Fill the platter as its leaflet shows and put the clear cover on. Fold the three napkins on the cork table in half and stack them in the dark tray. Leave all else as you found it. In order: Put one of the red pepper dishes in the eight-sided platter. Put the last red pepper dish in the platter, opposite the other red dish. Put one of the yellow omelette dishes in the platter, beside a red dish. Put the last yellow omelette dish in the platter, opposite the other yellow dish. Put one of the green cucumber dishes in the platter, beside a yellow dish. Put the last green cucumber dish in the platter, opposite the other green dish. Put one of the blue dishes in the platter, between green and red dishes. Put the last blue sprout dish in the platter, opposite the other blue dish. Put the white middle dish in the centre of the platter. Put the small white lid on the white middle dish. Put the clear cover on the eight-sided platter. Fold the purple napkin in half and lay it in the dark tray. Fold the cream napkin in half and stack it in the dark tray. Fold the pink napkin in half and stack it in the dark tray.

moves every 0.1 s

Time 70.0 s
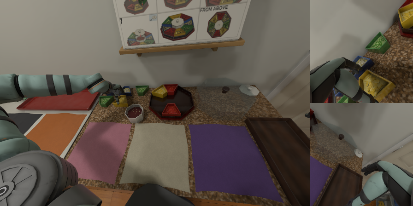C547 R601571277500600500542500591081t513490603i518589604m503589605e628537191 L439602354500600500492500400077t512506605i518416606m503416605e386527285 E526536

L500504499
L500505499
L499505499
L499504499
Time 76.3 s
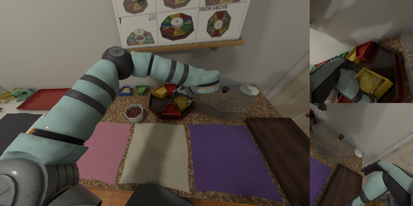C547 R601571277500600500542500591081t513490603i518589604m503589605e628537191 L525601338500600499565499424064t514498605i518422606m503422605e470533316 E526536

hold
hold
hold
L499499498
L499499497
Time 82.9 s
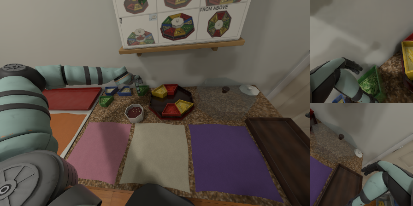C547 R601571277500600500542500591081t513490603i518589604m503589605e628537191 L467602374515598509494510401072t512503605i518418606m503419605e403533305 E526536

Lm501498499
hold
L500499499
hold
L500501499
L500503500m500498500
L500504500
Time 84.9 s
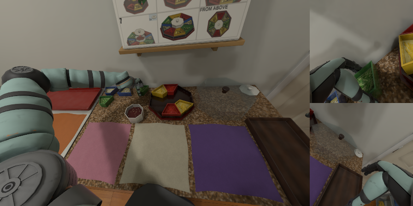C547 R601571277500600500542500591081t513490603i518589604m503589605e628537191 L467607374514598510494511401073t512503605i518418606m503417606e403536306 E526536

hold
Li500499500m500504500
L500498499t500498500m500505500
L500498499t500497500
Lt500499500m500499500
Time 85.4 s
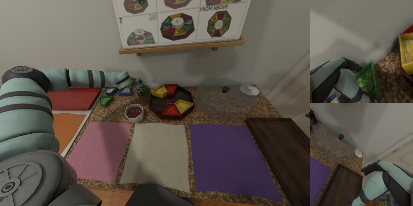C547 R601571277500600500542500591081t513490603i518589604m503589605e628537191 L467607374515598509494510401068t513500605i518417605m503422605e403536306 E526536

Lt500497501i500503501m500501500
Lt500491501i500507501m500503500
Lt500487501i500510501m500505500
hold
Li500505500
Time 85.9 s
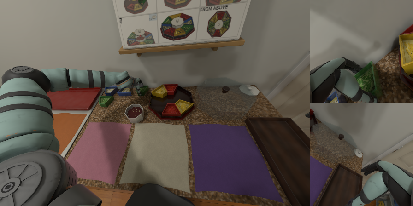C547 R601571277500600500542500591081t513490603i518589604m503589605e628537191 L467607374515599509494510401064t513499605i518422606m503422606e403536306 E526536

L500497499
L500496499t501488500m501505499
L500492498i499505501
L499488498
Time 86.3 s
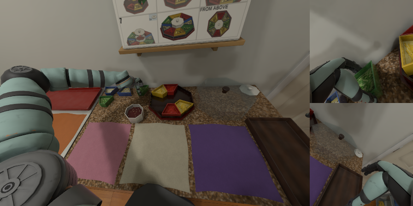C547 R601571277500600500542500591081t513490603i518589604m503589605e628537191 L467606374514599509494510401064t513498605i518421606m504422605e403535306 E526536

L499484495500499500500
L500481488500497500500
L500480479500494500500
L499479471500490500500
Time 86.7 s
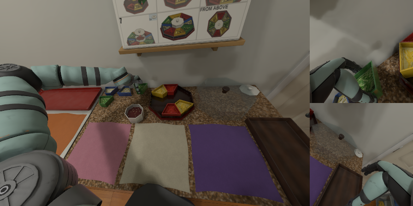C547 R601571277500600500542500591081t513490603i518589604m503589605e628537191 L466600370514598510497510401064t513498605i517421606m504422605e401532303 E526536

L501481467500487500500
L504484469500485500500
L507489476500483500500e513493508
L511494484499483500500
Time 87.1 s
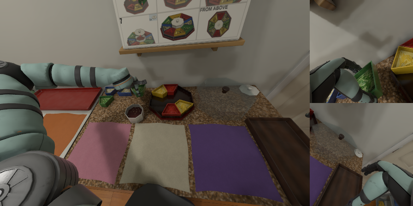C547 R601571277500600500542500591081t513490603i518589604m503589605e628537191 L468593357512598514521511403064t513498605i517421606m504422605e401529302 E526536

L513497490499483501500
L514498493500483501500t499488500i500506500m500505500
L514499494500483500500
L514499494500483500500
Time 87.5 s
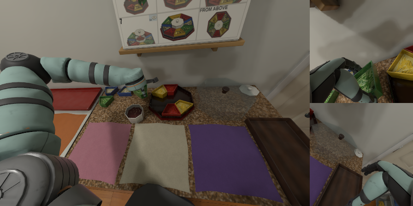C547 R601572277500600500542500591081t513490603i518589604m503589605e628537191 L474593354508598516545510411064t513498605i518422606m503422605e411528309 E526536

L514498493500483500500
L514498493500483500500
L514499494500483500500e534494511
L514499494500483500500e536492509
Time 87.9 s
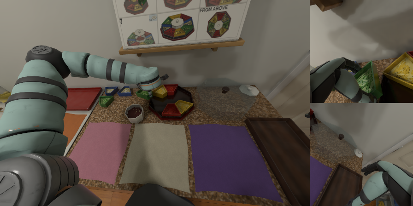C547 R601572277500600500542500591081t513490603i518589604m503589605e628537191 L480593351504598517567510426064t512498605i518422606m503422605e425527315 E526536

L514498494500484501500e534493507
L513499495500484501500e532494505
L513498495500483500500
L513498494500483500500
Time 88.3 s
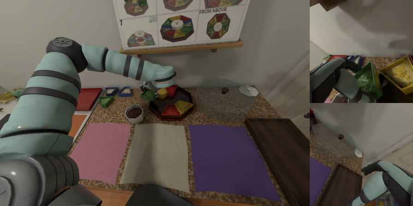C547 R601572277500600500542500591081t513490603i518589604m503589605e628538191 L486594350499598517583511446064t512498605i518422606m503422605e439525318 E526536

L513500494500483500500e531499502
L513499495500484500500
L513498494500484500500
L513498494500483499500
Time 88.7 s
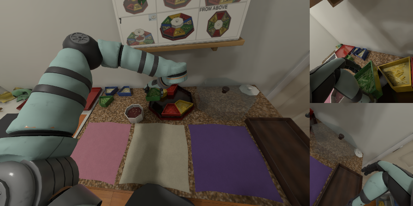C547 R601571277500600500542500591081t513490603i518589604m503589605e628537191 L492593347494598516594511469064t512498605i518422606m503422605e450524317 E526536

L513499494500483499500
L512501495500484500500
L508505497500488500500
L502510499500494500500
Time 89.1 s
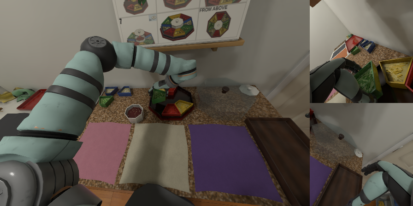C547 R601572277500600500542500591081t513490603i518589604m503589605e628537191 L497595345491599514599510492064t512498605i518422606m503422605e459527318 E526536

L497511501
L496511501
L496510501t501489500i500506501m499506500
L497507501
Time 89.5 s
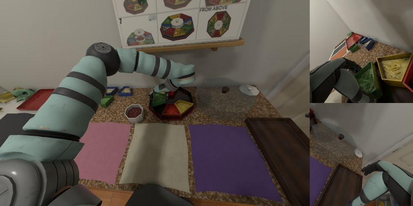C547 R601571277500600500542500591081t513490603i518589604m503589605e628537191 L496600346491599514599510493064t512498605i518422606m503422605e460531318 E526536

L497505500
L498503500
hold
hold
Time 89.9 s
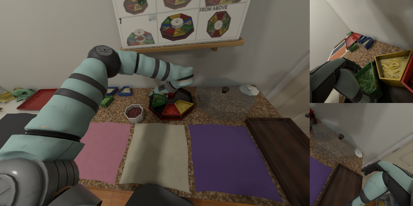C547 R601571277500600500542500591081t513490603i518589604m503589605e628537191 L496603346491599514599510493064t513499605i518422606m502422605e459532319 E526536

hold
hold
hold
L498498499
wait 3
L498499500
L497500501
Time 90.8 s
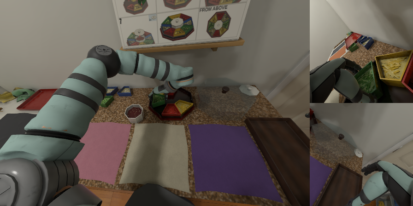C547 R601571277500600500542500591081t513490603i518589604m503589605e628537191 L495603346491599514599510493064t513499605i518422606m502422605e459532319 E526536

L496500502
L495500503
L493501505
L493501505500501500500
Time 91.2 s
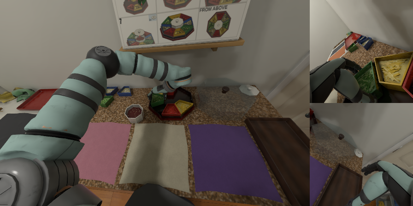C547 R601571277500600500542500591081t513490603i518589604m503589605e628537191 L494604348491599514599510493064t513499605i518422606m502422605e458533319 E526536

L494501504t499488500m501505500
L495500503
L496500502
L497500501
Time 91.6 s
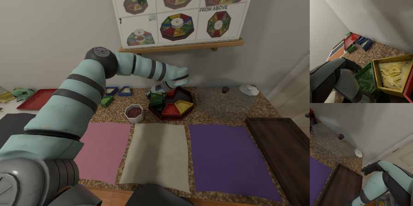C547 R601571277500600500542500591081t513490603i518589604m503589605e628537191 L492605350491599514599510492064t512499605i518422606m503422605e457533319 E526536

hold
L498499500
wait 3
Lt501494500i500502500m500502500
Lt500499500i500499500m500500501
Lt500501500m500499500
L499499499t500501500i500498500m500498500
Lt500502500i500498500m500498499
Lt500502500i500497500m500497499
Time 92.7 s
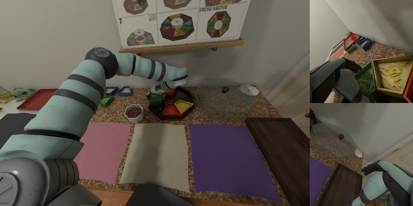C547 R601572277500600500542500591081t513490603i518589604m503589605e628537191 L492605350491599514599510492070t512502604i518419606m503420605e456533319 E526536

Lt500503500m500497500
Lt501503500m500496500
L499499500
Li500499499
hold
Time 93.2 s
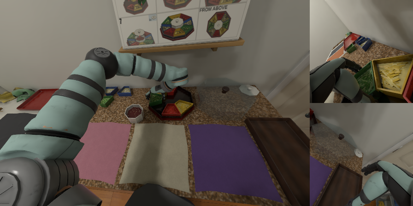C547 R601571277500600500542500591081t513490603i518589604m503589605e628537191 L492605350491599514599510492076t512505604i518417606m503416605e456534319 E526536

hold
L499497499t500501500i500498500
L499495499
L499492499
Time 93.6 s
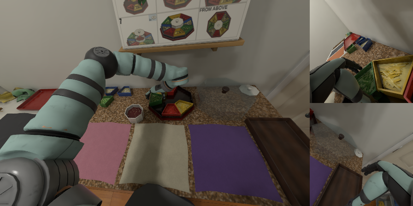C547 R601571277500600500542500591081t513490603i518589604m503589605e628537191 L492604350491599514599510492078t512506604i518415605m503416605e456533319 E526536

L499490499
L499488499
L498486499
L495485499499503499500
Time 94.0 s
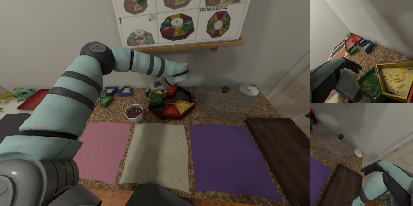C547 R601572277500600500542500591081t513490603i518589604m503589605e628537191 L491599350491599514599510491078t512506604i518415605m503416605e456530319 E526536

L490487499498506500500
L483490499498510500500
L477494498497514500500
L475496498497516501500
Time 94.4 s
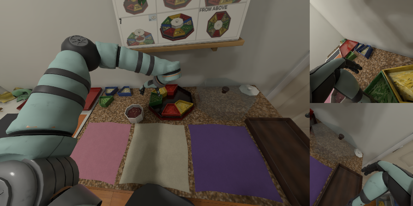C547 R601571277500600500542500591081t513490603i518589604m503589605e628537191 L484596350493599512596510474078t512506604i518415605m503416605e447525318 E526536

L475496499497516501500e469496497
L475496498497516501500
L475496498497516501500
L476496498497516502500
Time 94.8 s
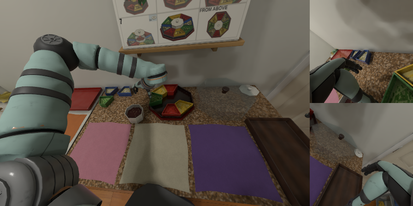C547 R601572277500600500542500591081t513490603i518589604m503589605e628537191 L473595349495599509586509450078t512506604i518415605m503416605e433522316 E526536

L476496498497516502500
L475496498497516502500
L475496498497515502500
L475496498498515502500
